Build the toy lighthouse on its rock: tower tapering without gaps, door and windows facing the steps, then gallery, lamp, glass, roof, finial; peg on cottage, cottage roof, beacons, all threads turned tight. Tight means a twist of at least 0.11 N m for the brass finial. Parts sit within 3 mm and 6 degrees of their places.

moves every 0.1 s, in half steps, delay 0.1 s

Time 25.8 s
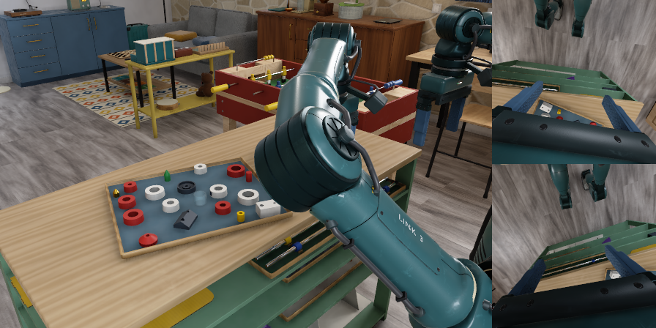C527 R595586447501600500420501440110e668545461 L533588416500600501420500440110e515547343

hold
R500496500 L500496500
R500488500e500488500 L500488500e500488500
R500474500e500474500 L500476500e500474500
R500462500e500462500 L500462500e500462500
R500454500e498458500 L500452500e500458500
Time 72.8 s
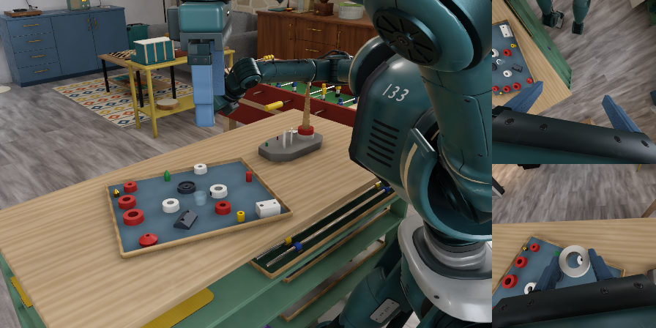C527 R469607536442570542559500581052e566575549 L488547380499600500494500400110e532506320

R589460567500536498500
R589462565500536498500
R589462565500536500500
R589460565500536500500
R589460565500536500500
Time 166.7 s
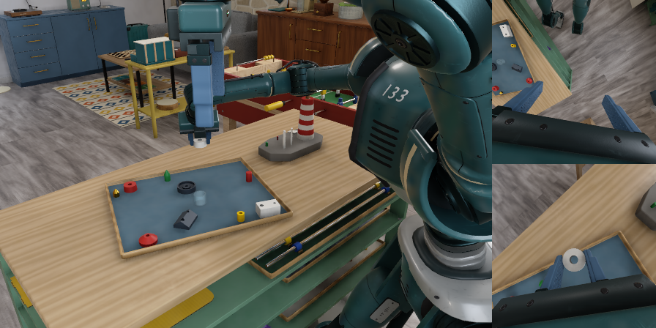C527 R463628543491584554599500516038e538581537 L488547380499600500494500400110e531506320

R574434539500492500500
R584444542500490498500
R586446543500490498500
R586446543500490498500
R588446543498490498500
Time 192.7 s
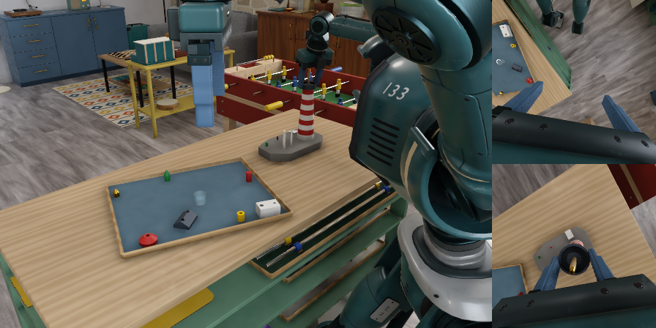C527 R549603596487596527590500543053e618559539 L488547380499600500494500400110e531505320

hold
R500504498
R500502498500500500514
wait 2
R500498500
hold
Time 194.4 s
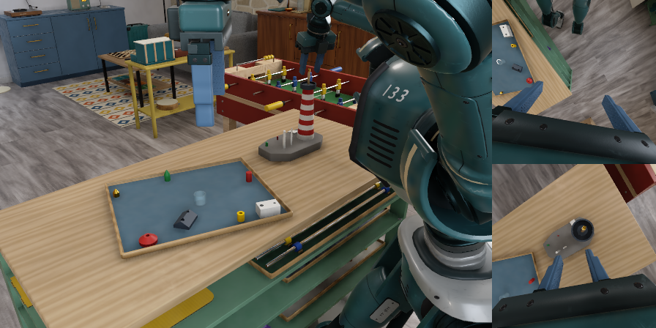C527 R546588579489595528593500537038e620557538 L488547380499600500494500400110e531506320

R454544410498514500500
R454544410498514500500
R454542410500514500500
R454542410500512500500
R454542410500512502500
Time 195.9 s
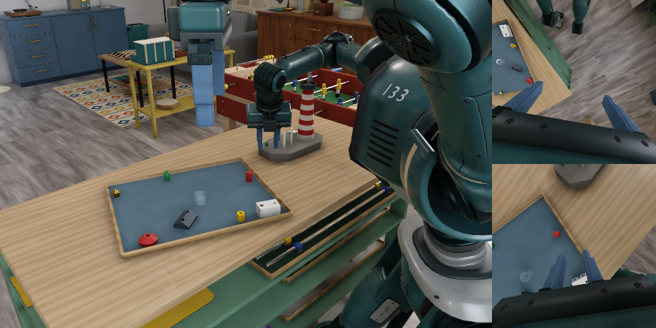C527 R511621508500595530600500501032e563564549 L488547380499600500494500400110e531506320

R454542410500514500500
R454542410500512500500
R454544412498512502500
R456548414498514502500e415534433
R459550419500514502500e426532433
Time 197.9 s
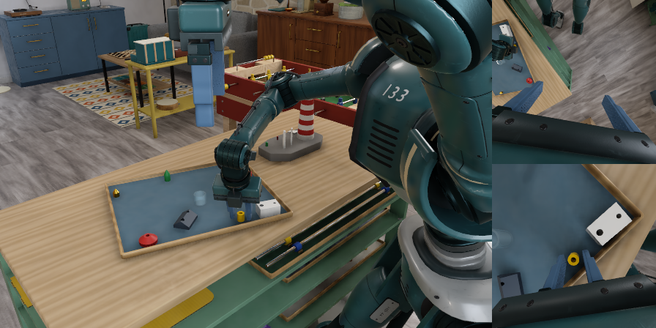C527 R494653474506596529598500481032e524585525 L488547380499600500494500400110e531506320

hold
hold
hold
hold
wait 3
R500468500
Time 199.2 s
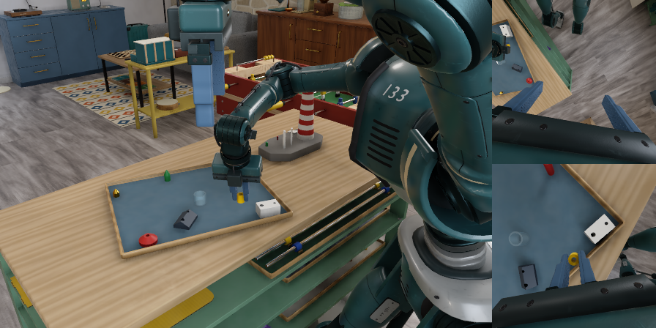C527 R494636474505596528598500482018e523577527 L488547380499600500494500400110e531506320

R532426566500490500500e558436557
R541444581500488498500e579458562
R546454590500486498500
R545456592500486498500
R545456592500486498500
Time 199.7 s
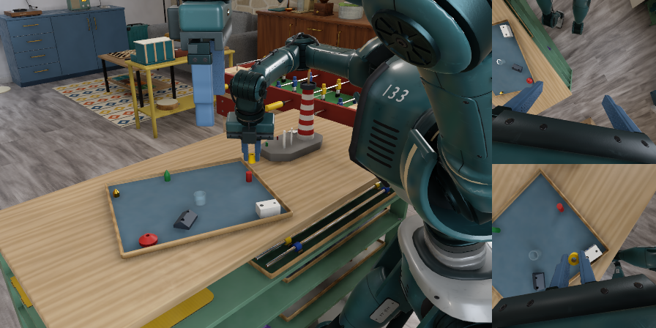C527 R502618492502596529600500491018e539562541 L488547380499600500494500400110e531506320

R546458590502486498500
R546458590502486498500
R546456590500486500500
R545456592500486500500
R545458592500486498500
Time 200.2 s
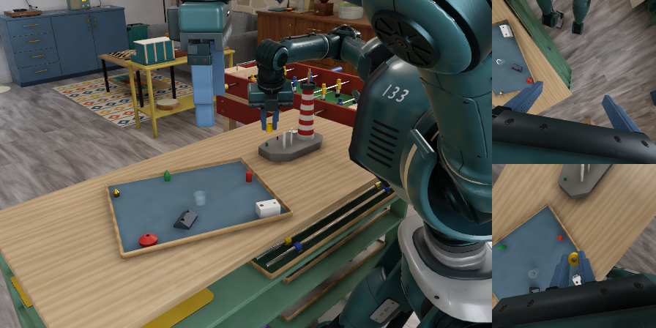C527 R514606516499596529600500504018e570560550 L488547380499600500494500400110e531506320

R546458590502486498500
R546456590500486498500
R546456590500486500500
R544458590500486500500e577500479
R544458590500486498500e569482476 Le500498502
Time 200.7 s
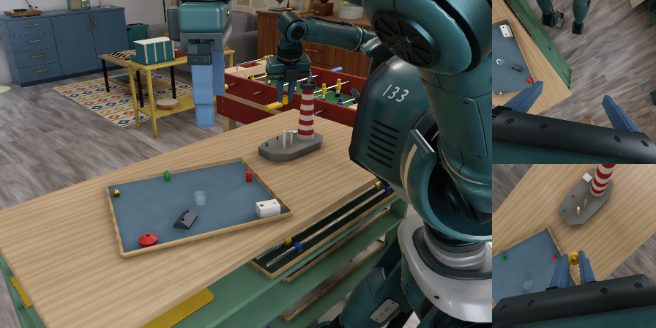C527 R526595540495596528599500517018e598561548 L488547380499600500494500400110e531506320

R544456590500486498500e564466473
R545458592502486500500e558458471
R545462592502486500500e550460472
R547472594500484500500
R547482596500484500500
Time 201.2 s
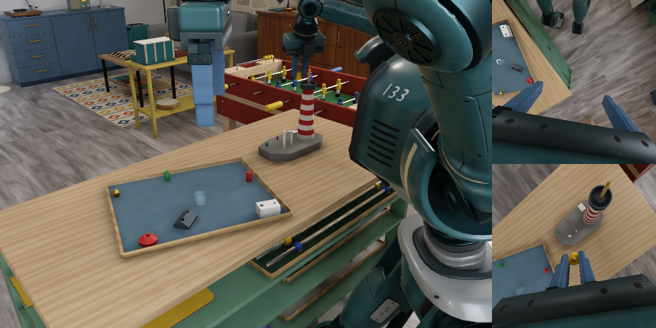C527 R537584564491596528596500529018e614554541 L488547380499600500494500400110e532506320

R547492598500486500500
R547500594500486500500
R539506579502488500500
R529506558502492498500
R515504530
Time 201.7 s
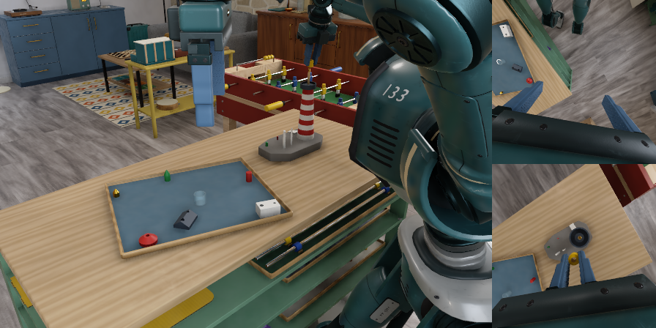C527 R549582588488596526591501541018e618552538 L488547380499600500494500400110e532506320

R503502510500498500500
hold
hold
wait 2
R495500509
R492502517
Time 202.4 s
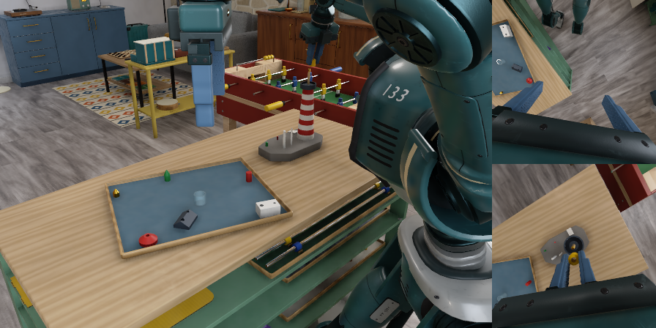C527 R551582592487596526590500543018e618552538 L488547380499600500494500400110e532506320

R490502519
R492502515
R497506510
R500510502
R500514498
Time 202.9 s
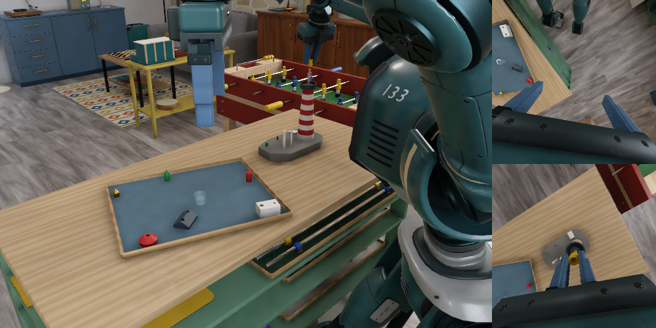C527 R549583596487596526590500543018e615552540 L488547380499600500494500400110e532506320

R500516498
R500528498e504510498
R500542500e508516497
R500548500e506508497
R500546500e509504495
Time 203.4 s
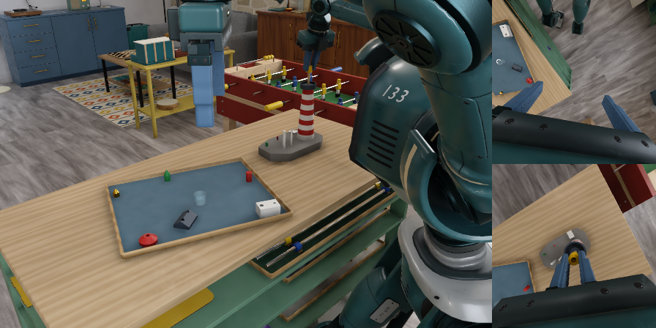C527 R549590596488596527590500543017e617554539 L488547380499600500494500400110e532506320

R500542498
R498534500
R500522500
R500508500
hold
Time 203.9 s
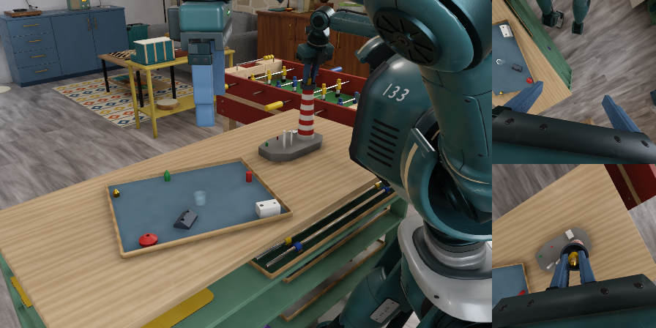C527 R549599596487596527591500543017e618555539 L488547380499600500494500400110e532506320

hold
R500502500
R500502500498500500515
hold
R500500500
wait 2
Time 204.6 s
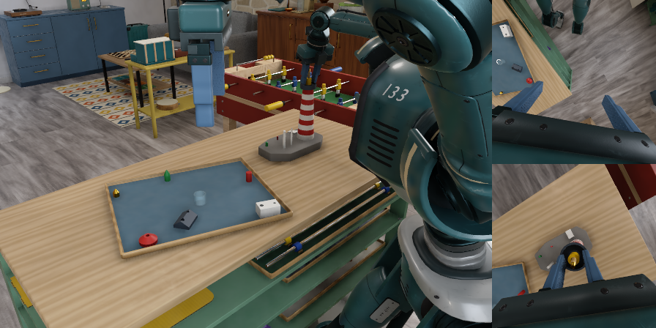C527 R549599596487596526591500543032e618555539 L488547380499600500494500400110e532506320

hold
R503470492
R504442480
R495432459
R479448441502500498515
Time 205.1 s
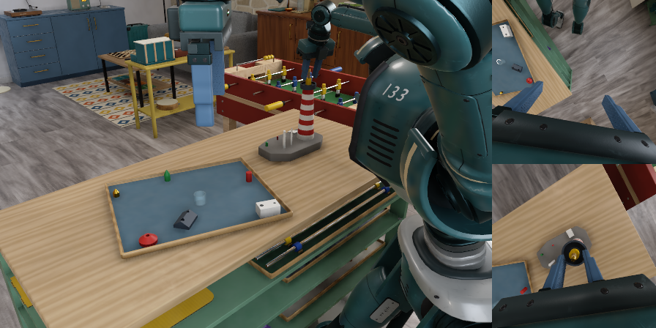C527 R550593594487596526591501543032e619554538 L488547380499600500494500400110e532506320

R458486430e489502507
R441522424
R433542423
R433546421
R433544421
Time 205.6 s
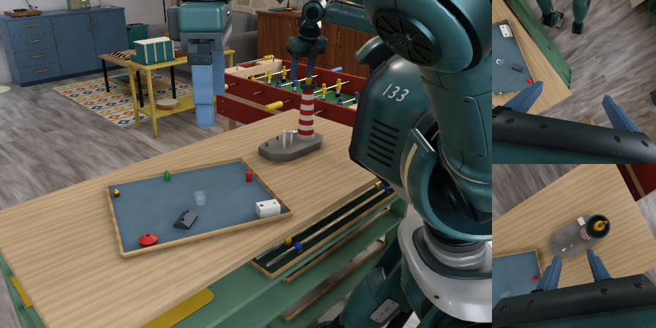C527 R538591576488596527591499543047e616554540 L488547380499600500494500400110e532506320

R433544423
R431544423
R433544421
R433544421500500502500
R433542423
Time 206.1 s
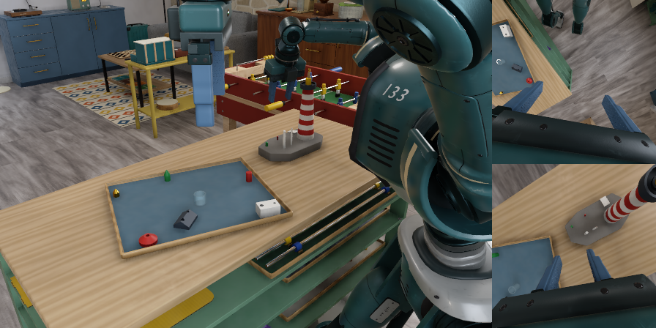C527 R521603555488596526591499542047e602554546 L488547380499600500494500400110e532506320

R431542423
R431544423
R433544423
R433542423
R433542421
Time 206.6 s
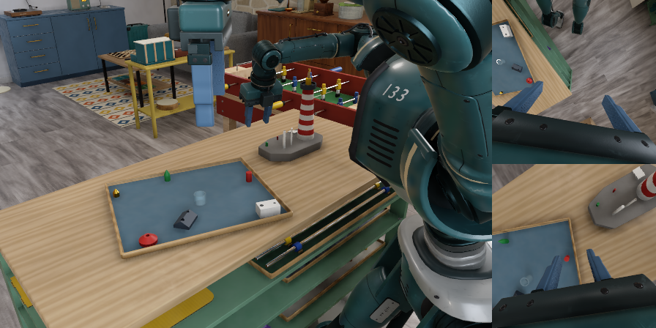C527 R503614535488596526591500542047e579560551 L488547380499600500494500400110e532506320

R433544421
R433544423e398530478
R431544423
R431542423502498502500
R435546422
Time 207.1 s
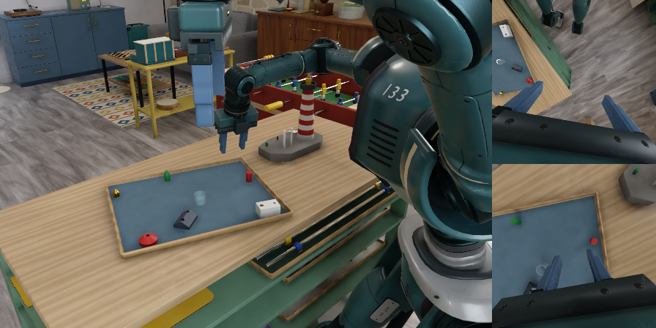C527 R485625514488596526591500542047e551569546 L488547380499600500494500400110e532506320

R435550424
R438552428
R451546442
R465536459
R480520479
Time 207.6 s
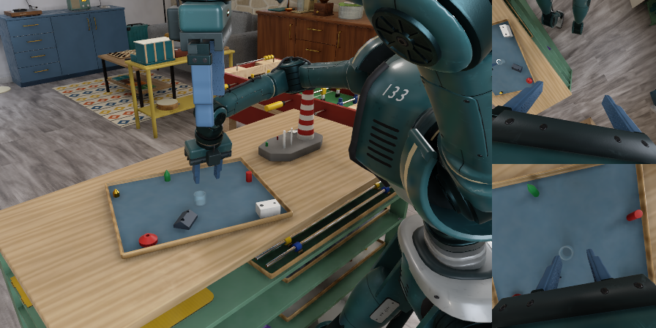C527 R470638495488596527590499543047e530578533 L488547380499600500494500400110e532506320

hold
hold
R500498500
R498504502
R493522511
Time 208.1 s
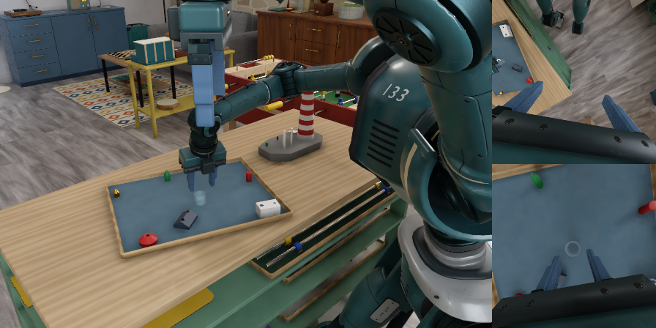C527 R467641493488596527590500543047e528580530 L488547380499600500494500400110e532506320

R490544519
R492554517
R495548507
R500530502
hold
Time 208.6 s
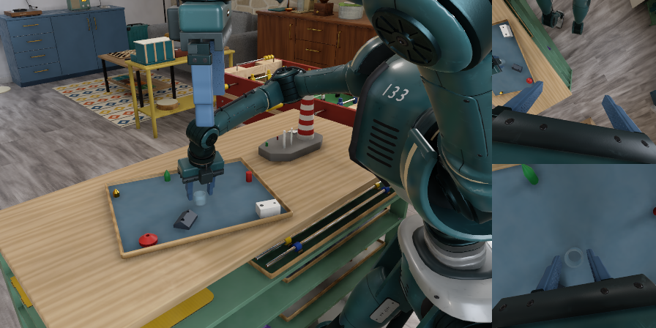C527 R465650496488596527590499543047e528583529 L488547380499600500494500400110e532506320

hold
R500500500500500500460
R500500500500500500460
R500500500500500500460
R500500498500500500466
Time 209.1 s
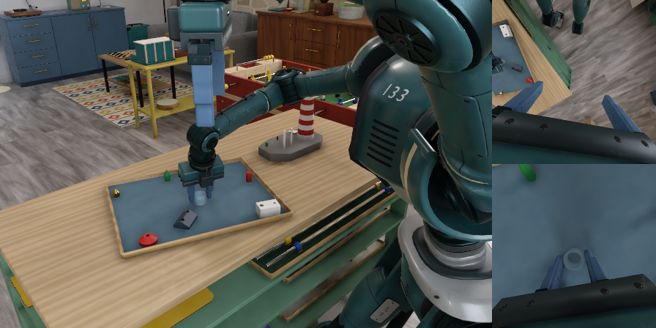C527 R465652496488596527590500543034e528584529 L488547380499600500494500400110e532506320

hold
R500500500
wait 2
R500470500e497480506
R500438500
R498408500
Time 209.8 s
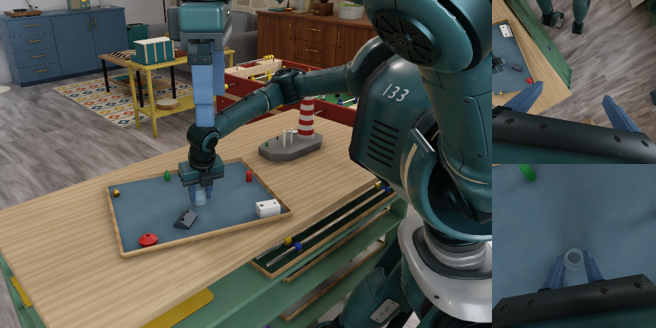C527 R465650496488596527590500543033e528582529 L488547380499600500494500400110e532506320

R503400504
R514396516
R528406532
R546424552
R561444566
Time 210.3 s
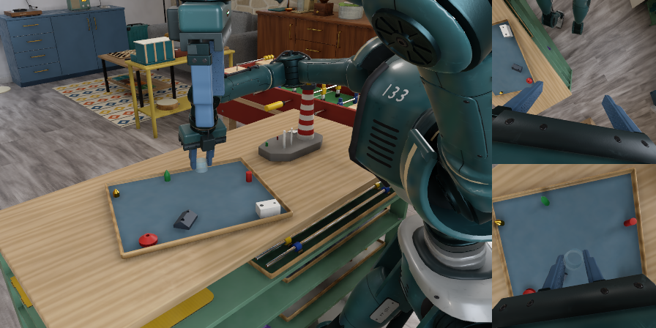C527 R468625499487596527590500543033e531573535 L488547380499600500494500400110e532506320

R568454573
R568456573
R568456573
R568456573
R568456573
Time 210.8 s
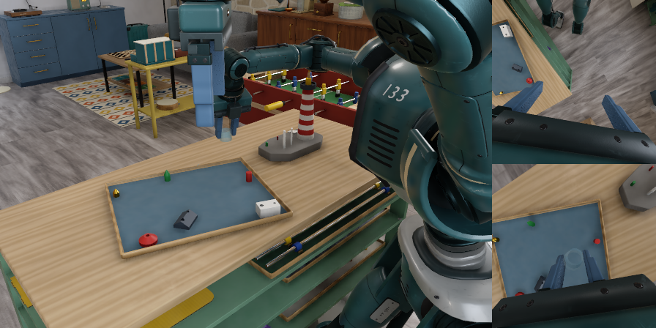C527 R485612517487596527590500543033e553565547 L488547380499600500494500400110e532506320

R568458573
R568456573
R568456573
R568456573
R568458573498502498500
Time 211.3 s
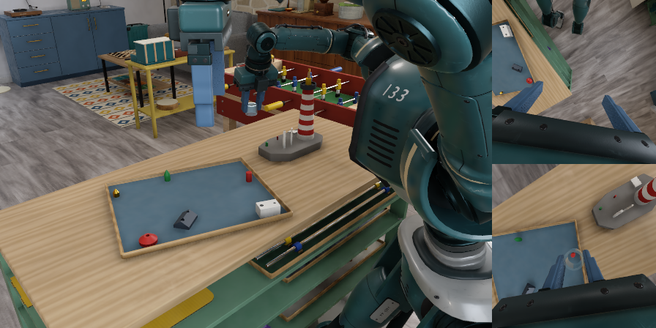C527 R502600536487595527590501543033e578559551 L488547380499600500494500400110e532506320

R568456573e580498489
R568456573
R568456573
R568458575
R568460575
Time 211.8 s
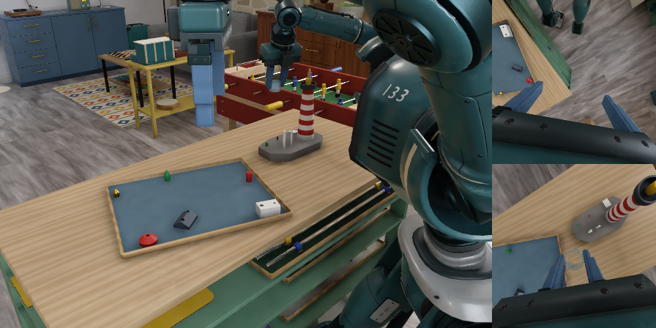C527 R520589556487596526590500543033e599558547 L488547380499600500494500400110e532506320

R570464575
R572472575e551486476
R573482577e547484475
R573492579
R569500577500500500500
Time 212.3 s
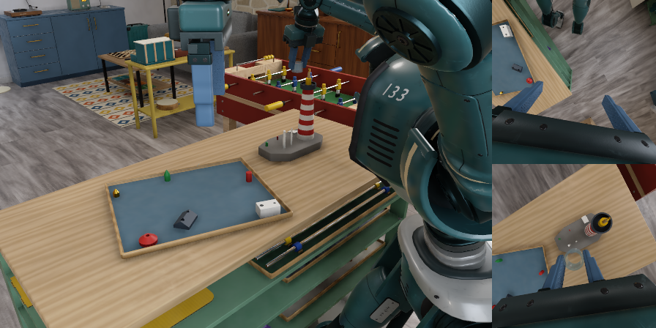C527 R539581575487596526590500543033e613555542 L488547380499600500494500400110e532506320

R559504563
R543504545
R523504523
R507502509
hold
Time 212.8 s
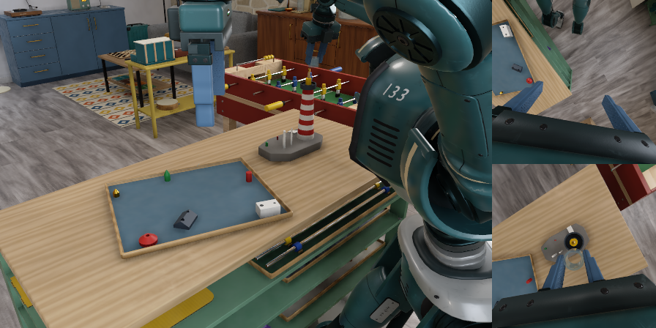C527 R552581590487596526590500543033e619555538 L488547380499600500494500400110e532506320

hold
R492500513
R485500526
R484502528
R487506521
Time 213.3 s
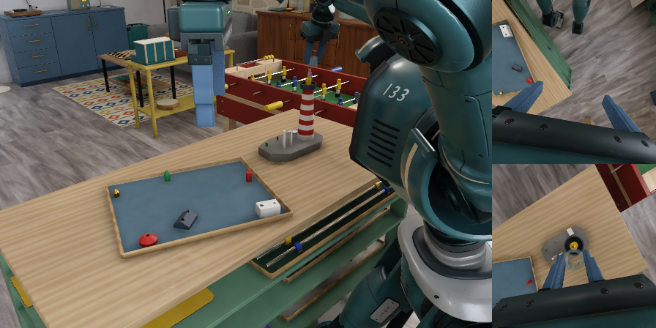C527 R550581593487596526590500543033e617555540 L488547380499600500494500400110e532506320

R495520511
R498538504
R500552500
R500554500
R500548500e506510497
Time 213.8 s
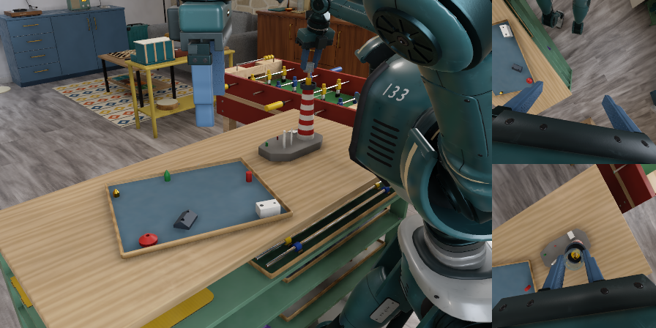C527 R549589596488596527591500543033e616555540 L488547380499600500494500400110e532506320

R502538500e506510497
R500522498e504510498
Re500500500
hold
hold
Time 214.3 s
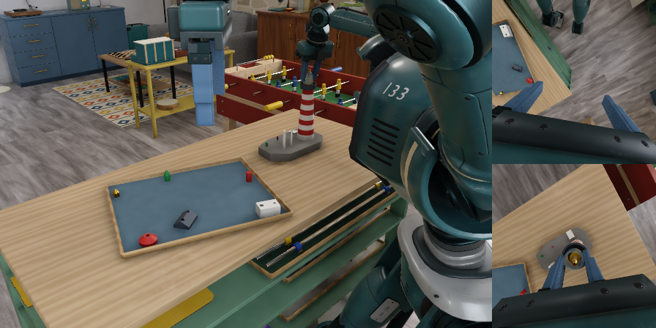C527 R549597596487596527591500543033e617557539 L488547380499600500494500400110e531505320

hold
R502502500
R502506500
R500510500
R500510500
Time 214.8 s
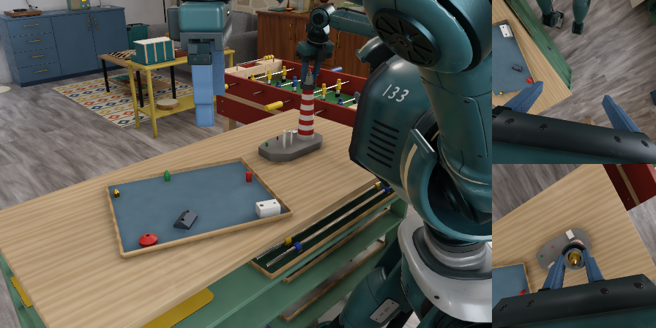C527 R549597596487596527591500542033e618557539 L488547380499600500494500400110e532506320

R500510500
R500506500
hold
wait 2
R500500500498500500514
hold
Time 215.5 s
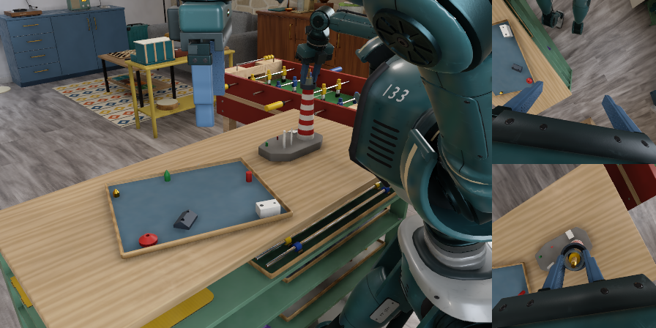C527 R549599596487595527591500542033e618557539 L488547380499600500494500400110e532506320

hold
hold
hold
hold
R503470492
R504440480
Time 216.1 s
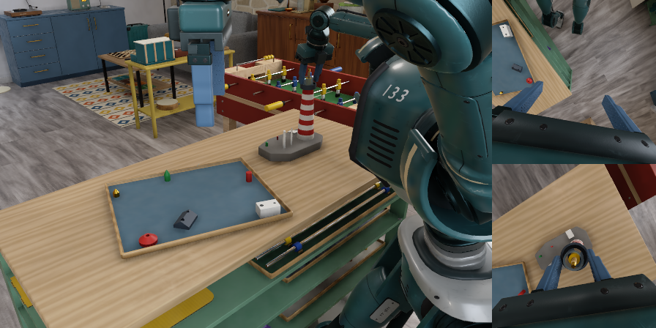C527 R549599596488596526591500542047e618557539 L488547380499600500494500400110e532506320

R497430459
R479444439502498500510e500500500
R458480427
R441514420500498500500
R434532415498498498500
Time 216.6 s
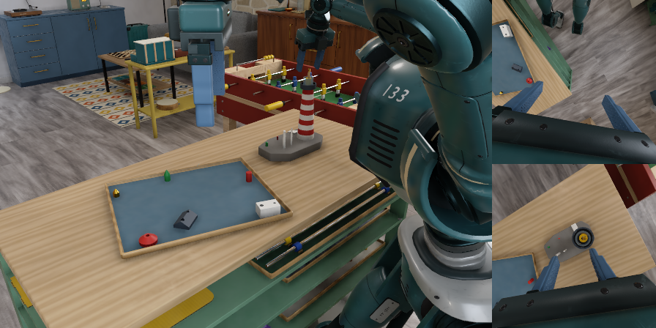C527 R545586584487595527590500543057e618556539 L488547380499600500494500400110e532506320

R432534415500496500500
R432534415500496500500
R432534415
R432534415500498500500e442508527
R433534417e436510527
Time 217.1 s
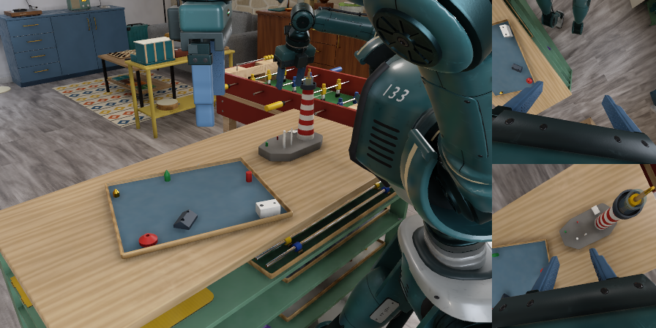C527 R528594561487596527589500545057e609555544 L488547380499600500494500400110e532506320

R433532417500496502500e424512525
R434534415
R432532415
R432534415498498500500
R431532417500496500500
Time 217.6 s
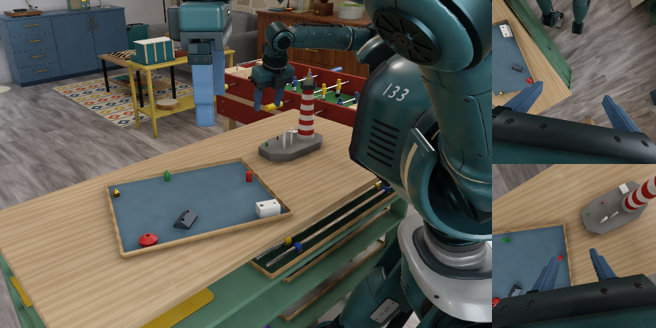C527 R510603539486596526588500547057e589558550 L488547380499600500494500400110e532506320

R433532417500496500500
R432532415
R432534415500498502500
R432534415500496502500
R434534415
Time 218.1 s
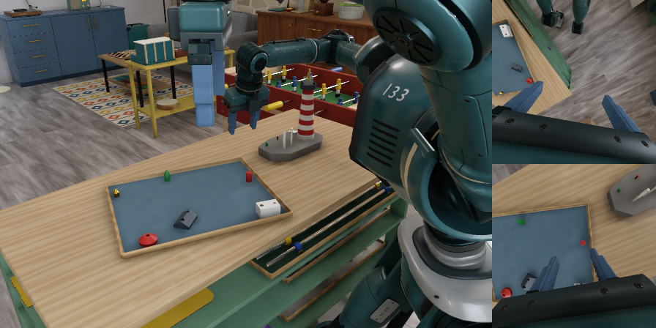C527 R492612517486596526587500549057e560564549 L488547380499600500494500400110e532506320

R432532415
R432532415500496500500
R432532415e410522445
R434534415e413516437
R432532415500498502500
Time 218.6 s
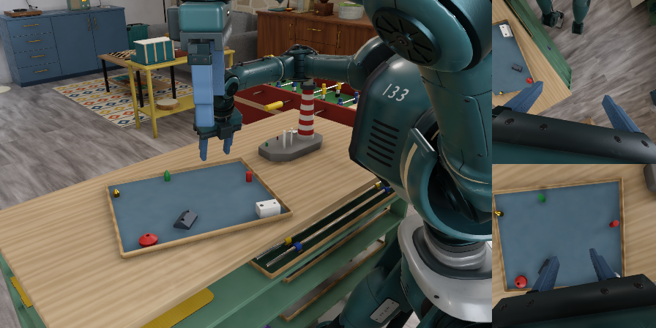C527 R475620494486596526586499551057e533571537 L488547380499600500494500400110e532506320

R432532415498496502500
R432534415498496502500
R434534415
R432534415500496502500
R434536415
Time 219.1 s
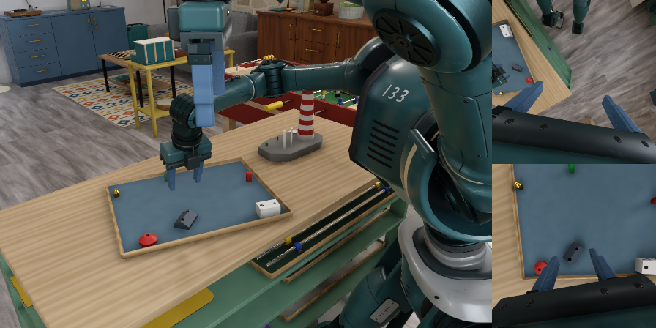C527 R458629472485596525585500553057e514576517 L488547380499600500494500400110e532506320

R435542420
R439548424500498500500
R449546437500496500500
R463536455
R481520478
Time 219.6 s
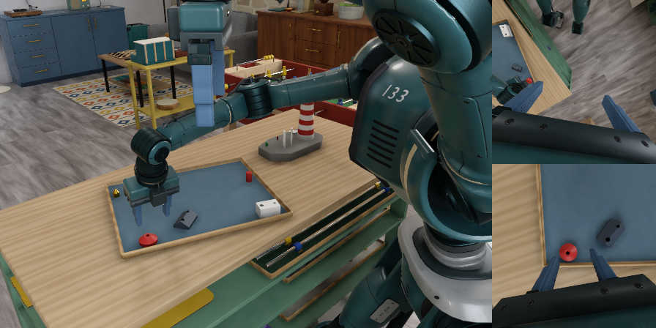C527 R442640452485596525584499555057e504581491 L488547380499600500494500400110e532506320

hold
hold
hold
hold
R497524512
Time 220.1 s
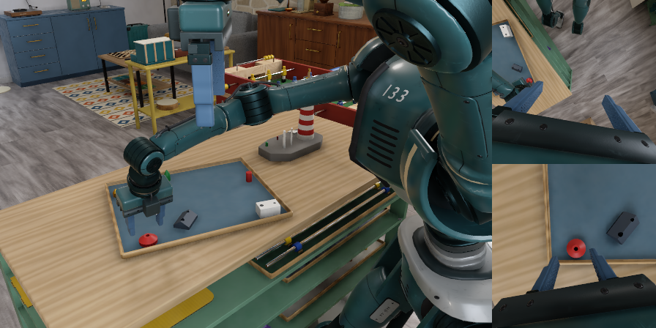C527 R439642449484596525583500555057e503582486 L488547380499600500494500400110e532506320

R495548522
R498558520
R499548508
R500528500
hold
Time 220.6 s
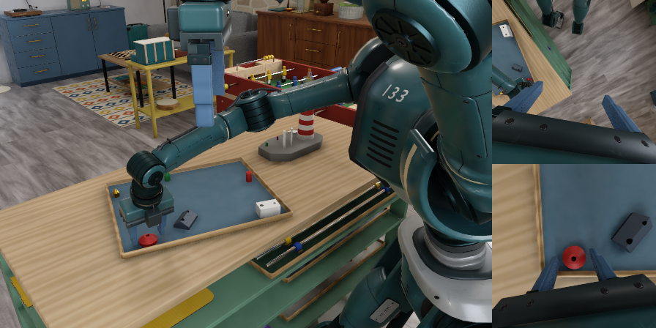C527 R439653452484596525583500555057e505586486 L488547380499600500494500400110e532506320

hold
R500502502500500500460
R500500500500500500460
R500500500500500500460
R500500500500500500460
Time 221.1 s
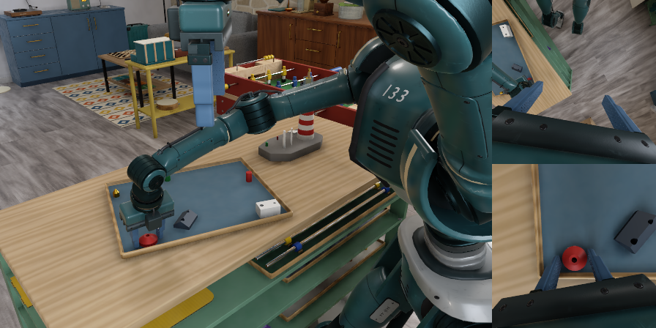C527 R439654452484596524583500556045e505587486 L488547380499600500494500400110e532506320

R500500500500500500490
R500500500500500500490
R500500500500500500490
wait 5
R500468500
R500434500e492464517
R500402502
